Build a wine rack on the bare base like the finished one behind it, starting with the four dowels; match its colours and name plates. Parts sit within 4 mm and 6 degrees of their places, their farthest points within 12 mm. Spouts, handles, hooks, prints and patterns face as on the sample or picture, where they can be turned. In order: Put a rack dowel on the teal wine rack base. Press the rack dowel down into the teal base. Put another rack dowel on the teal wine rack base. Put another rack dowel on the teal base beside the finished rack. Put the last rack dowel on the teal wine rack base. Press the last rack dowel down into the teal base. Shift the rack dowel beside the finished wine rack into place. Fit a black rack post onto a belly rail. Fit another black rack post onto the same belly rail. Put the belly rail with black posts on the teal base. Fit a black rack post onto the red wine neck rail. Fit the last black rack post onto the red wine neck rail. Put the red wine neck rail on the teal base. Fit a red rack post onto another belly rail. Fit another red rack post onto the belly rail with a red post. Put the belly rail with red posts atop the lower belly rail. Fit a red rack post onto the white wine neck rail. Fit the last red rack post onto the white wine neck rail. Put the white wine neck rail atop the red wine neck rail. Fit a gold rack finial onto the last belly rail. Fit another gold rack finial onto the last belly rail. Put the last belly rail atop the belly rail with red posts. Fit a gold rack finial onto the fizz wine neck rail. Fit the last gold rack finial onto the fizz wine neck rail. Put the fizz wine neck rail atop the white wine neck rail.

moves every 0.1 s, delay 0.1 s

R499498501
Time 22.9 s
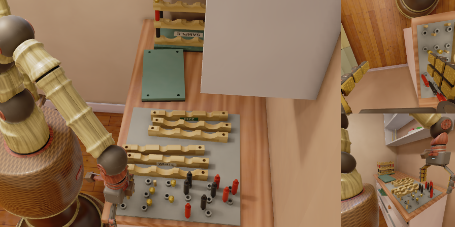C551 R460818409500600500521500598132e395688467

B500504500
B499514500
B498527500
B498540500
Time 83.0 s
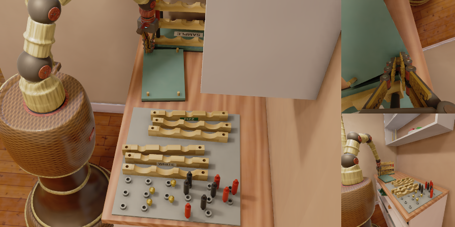C551 R474865657500600500409500540009e426720603

R496509497
R498501499500500500510
R498499499
hold
hold
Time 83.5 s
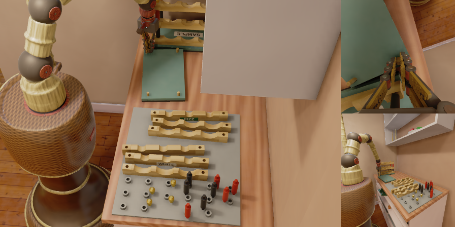C551 R474865657500600500409500540009e425720603

hold
R499497499
R499495499
R497486500
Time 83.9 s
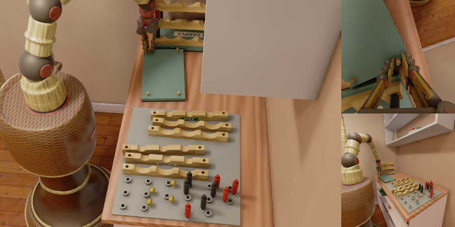C551 R473866658500600500408500540019e425719603

R496479500
R497482500
R497493499
hold
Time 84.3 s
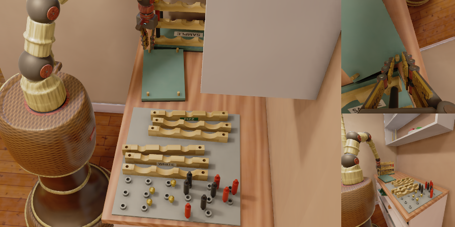C551 R473860658500600500408500540019e423716601

R500499500500500500481
hold
hold
R498498499
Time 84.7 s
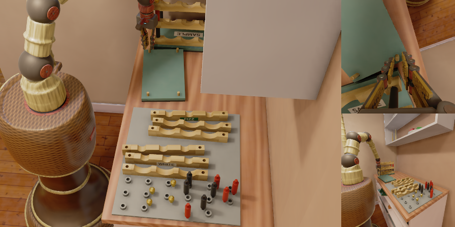C551 R473860658500600500408500540019e423716601

hold
hold
hold
hold
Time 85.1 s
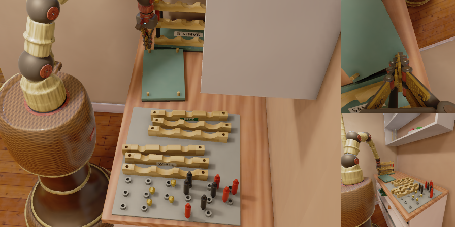C551 R473860658500600500408500540000e423716601

hold
R499501499
R499504499
R498506498
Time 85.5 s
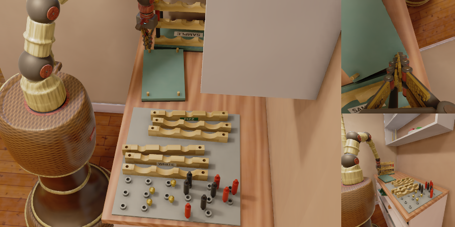C551 R473860658500600500408500540000e423716601

R498507498499500500500
R497508497
R496512496499500501500
R496516496
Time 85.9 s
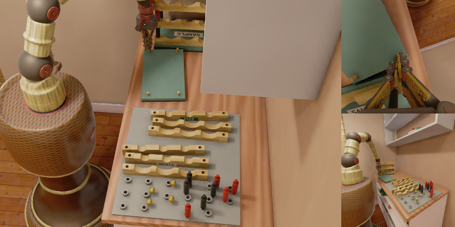C551 R473861658500600500409501540000e424717602

R496519495
R495523495499500502500
R494525494
R494525494498500502500
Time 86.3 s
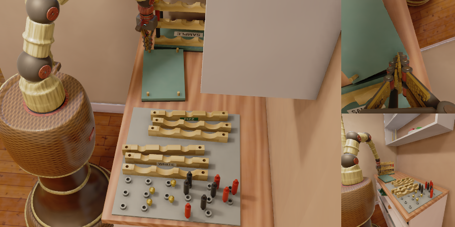C551 R473862658500600500408500540000e425718602

hold
hold
R496511496500500501500
R498500499500500500500
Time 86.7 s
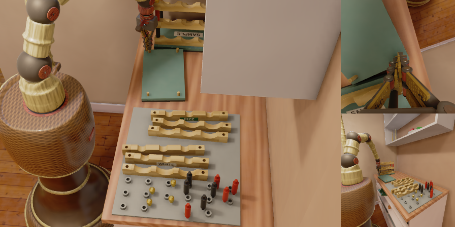C551 R473862658500600499409500540000e425719603

R499493499500499500500
R501486498501498500500
R506484491501495500500
R513486486501493500500
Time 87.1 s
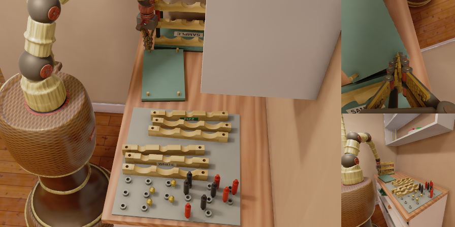C551 R473860658500600499408500539000e424716601

R520493486501491500500
R527496489500491500500
R533498493500491500500
R538498497500491499500
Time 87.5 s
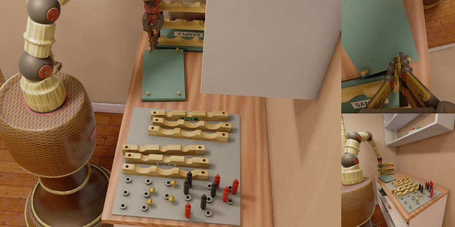C551 R481857653500600500404500528000e427716598

R533498499500492499500
R526498500500494499500
R528497501501494499500
R532498502501493499500
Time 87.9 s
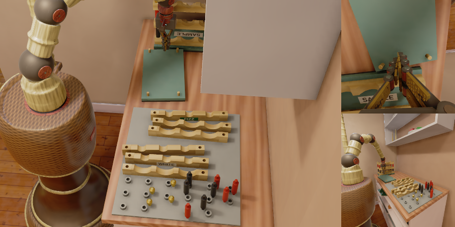C551 R496857652500600501401500517000e435720597

R528502501
R519504500
R508503500
hold
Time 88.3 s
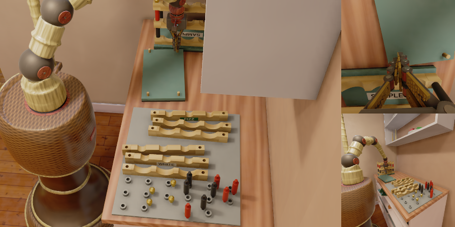C551 R508858653500600501401499510000e441726598

R499497499
hold
hold
hold
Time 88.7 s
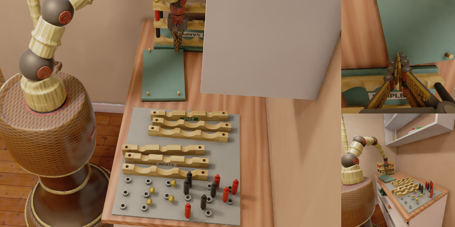C551 R508858653500600501401500510000e441726598

R499501500
R498504500
R498505499
R498503500
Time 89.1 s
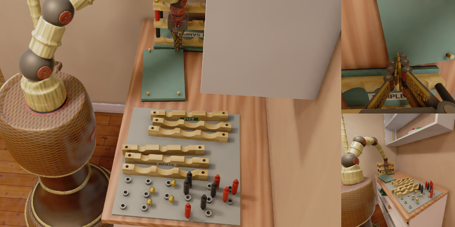C551 R508860653500600501401500511000e442727599

R498502501499500500500
R497502502
R497502503
hold
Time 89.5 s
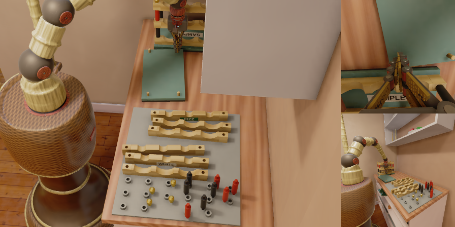C551 R508861654500600500401500511000e442728599

hold
hold
R497506499
R496510498500499501500
R496513498499500501500
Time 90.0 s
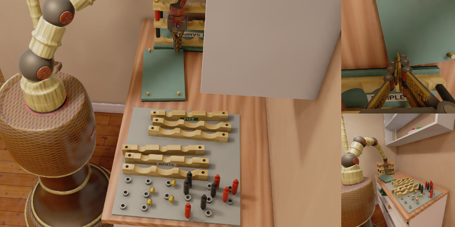C551 R508861654501600501401500511000e442728600

R495517497498500501500
R494521497
R494524496498500502500
R493528495497500502500
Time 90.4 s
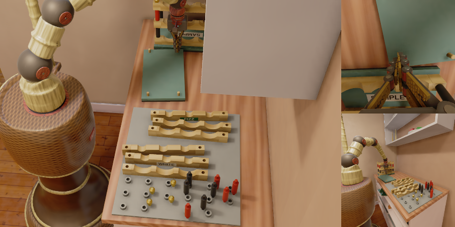C551 R508861654501600501401501510000e443729600

R493530494
R492528493496500502500
R492526492
hold
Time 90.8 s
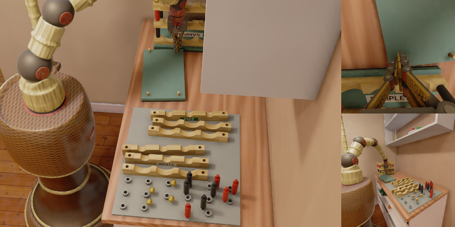C551 R508862655500600501401500510000e443731601

hold
R495513496498500501500
R498500499500500500500
R499490500501502499500
R499480500502506498500
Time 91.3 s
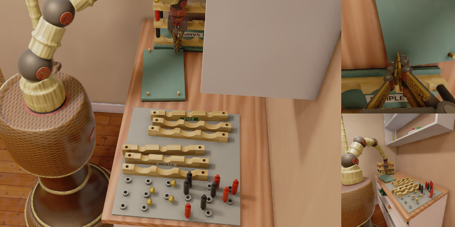C551 R508862655500600501401500510000e443730600

R497467499503511498500
R496460497505515498500
R498458498506518498500
R499460499505518498500
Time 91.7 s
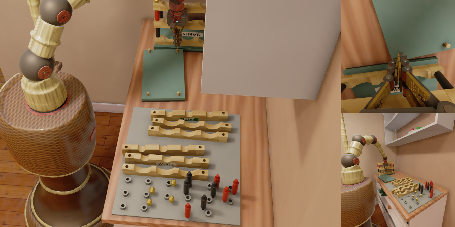C551 R508851655503600505403502524000e438721596

R500460500504518498500
R499460500505518498500
R499460500505518498500
R499460499505518498500
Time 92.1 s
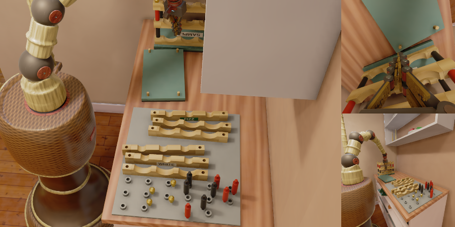C551 R508835655509599511413502550000e431711590

R499460499505518498500
R499460499505518498500
R499460500505517498500
R499460501505517498500
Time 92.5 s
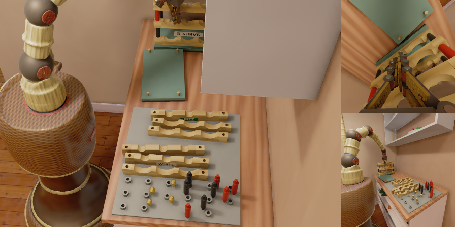C551 R508818655516598515430500571000e424702585

R501461503505518498500
R502462508505518497500
R504467516505518497500
R507472523505518498500
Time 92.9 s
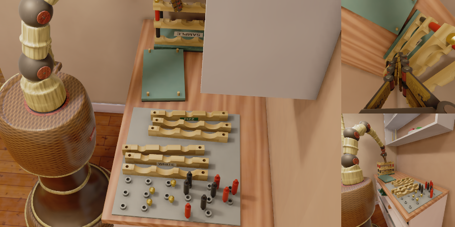C551 R509802657524595518451496587000e418696581

R510481529505518498500
R511487533505518498500
R511492534505518497500
R511492535506518497500
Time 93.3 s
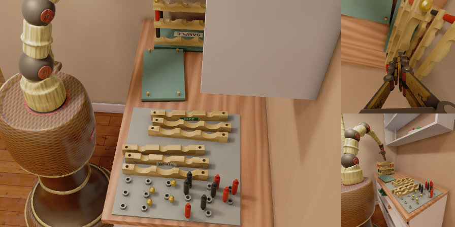C551 R514794669531594516475491597000e419698587

R510494534506517497500
R511494535505517497500
R511493535505518497500
R511494535506518497500
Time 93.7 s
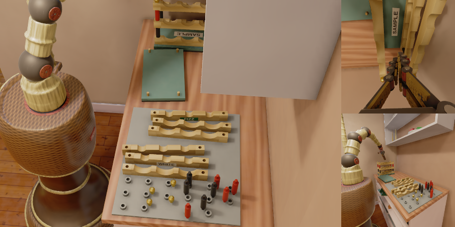C551 R519792684539591514501485599000e423706598

R511494534506518497500
R511494534506518497500
R511496535506517497500
R510499533505515497500
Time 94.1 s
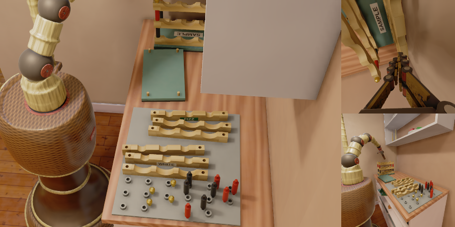C551 R525790699545589509526477594000e427718611

R508503524503509497500
R504506516
R501503505501500499500
hold
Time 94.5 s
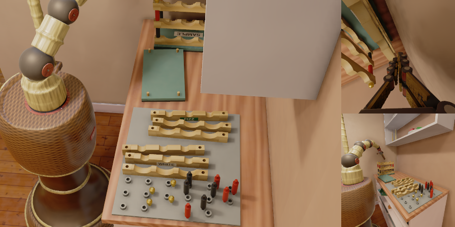C551 R529792711549587506539473588000e432732622

R498497497
hold
hold
hold
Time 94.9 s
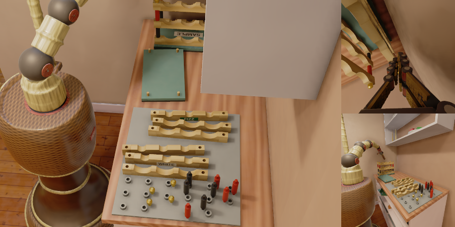C551 R529792711549587506539472588000e432733622

hold
hold
R497498497
hold
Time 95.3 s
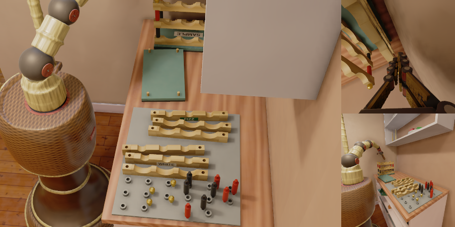C551 R529792712549587506539472588000e432733622

hold
hold
R498492493500501500528
R497485485500501501500
R497485469500501502500
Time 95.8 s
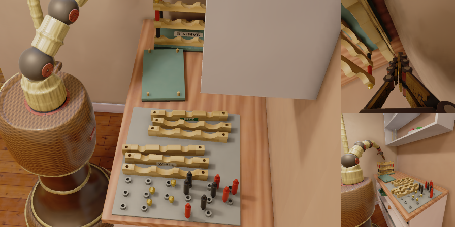C551 R529792711549587506539472588000e431732621

R496491455500502503500
R496497446500502503500
R496502444500502504500
R495507445500503504500
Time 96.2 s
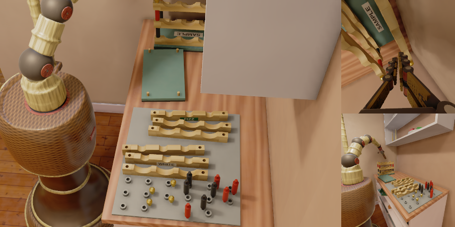C551 R528788694546589505542473587005e428717609

R496509446500503504500
R496509445500502504500
R496509445500502504500
R496509444499503504500
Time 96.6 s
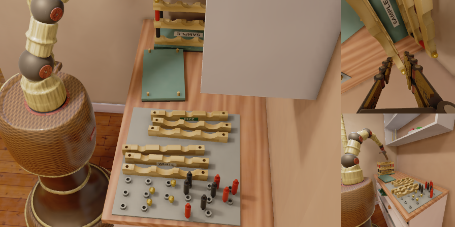C551 R527793671541591505546475585028e425706595

R496510445499503504500
R497510445499502503500
R497510445500503503500
R496509445500503504500
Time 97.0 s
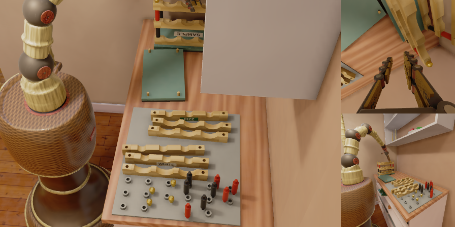C551 R526798648537593503550477584028e422699582

R496509445499502504500
R496510445499502504500
R497510446500503503500
R497510445500503503500
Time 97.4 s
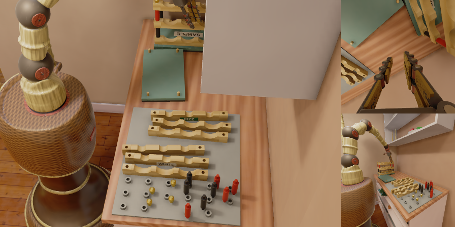C551 R525802625532595502554480582028e419695572

R496510445499502504500
R496510445499502504500
R496510445499503503500
R496510445499503503500
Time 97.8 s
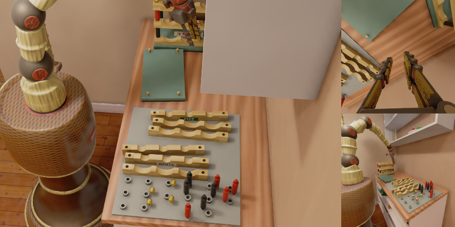C551 R524807602527596502558482580028e418693563

R496510446500502503500
R497510445500502504500
R496510445499503504500
R497509445499503503500
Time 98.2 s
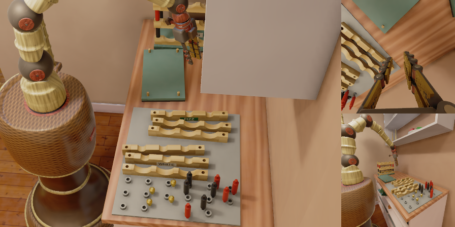C551 R522813578522597501561485578028e418692555

R496510445499502503500
R496510445499502503500
R496510445499502503500
R497510445500503503500
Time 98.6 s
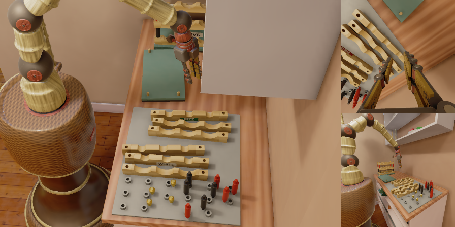C551 R521817555518598501564488576028e420693547

R497511445500503504500
R497510445499502504500
R496510446499502503500
R496510446499503503500
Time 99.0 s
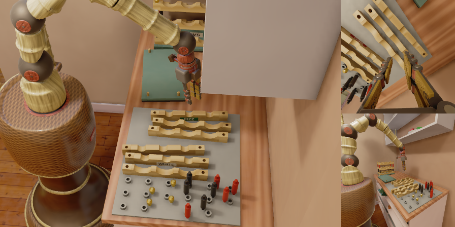C551 R520823532512599501567491573028e424695539

R496510445499503503500
R497510445499502503500
R497510445499502503500
R496510446499503503500
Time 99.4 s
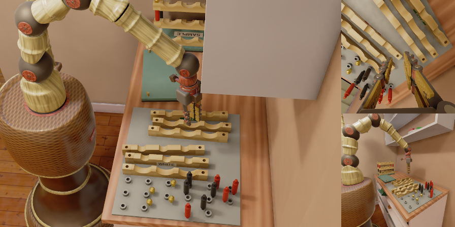C551 R519828509507600501570494571028e429699529

R496511446499503503500
R496511446499502503500
R497512446499502503500
R497513449
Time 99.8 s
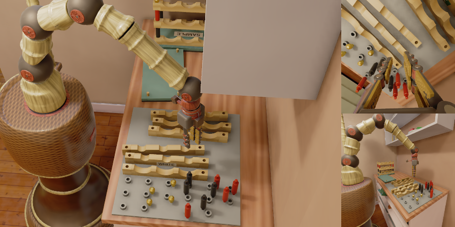C551 R518833486503600500573498568028e435704518

R498514455499501501500
R498512467
R498510480
R498505492499500500500
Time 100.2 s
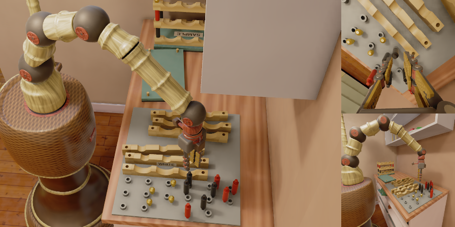C551 R517839466500600501574499567028e439711508

hold
hold
hold
hold
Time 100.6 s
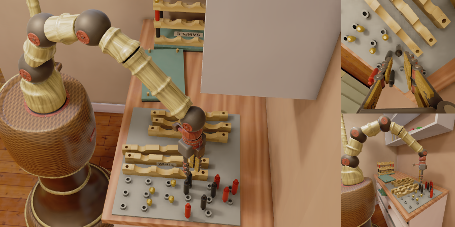C551 R517841464500600500574500567028e440712506

R500498502
R500497503
hold
hold
